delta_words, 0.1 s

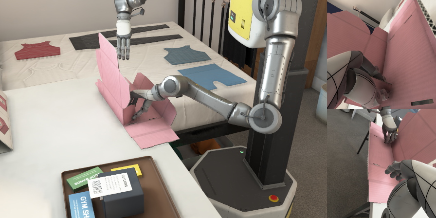R -166 679 1682, 0 100 6, -1 6 -100, 104, tips 7 -28 125, 25 130 123, 6 130 123, -11 131 119. L -115 778 1261, -44 88 -16, 73 25 -63, 0, tips 17 -43 133, 24 -57 135, 6 -57 134, -11 -58 130. Base. Camera 1578, 0 51 86, 100 -1 0

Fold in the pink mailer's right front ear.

R right 27 down 12 away 4 tipnear 3 ccw 9 tipright 1t500499499i500500500m500500500 L down 7 away 1 tipaway 0t494474488i497518491m500510495r500503499 B500500500
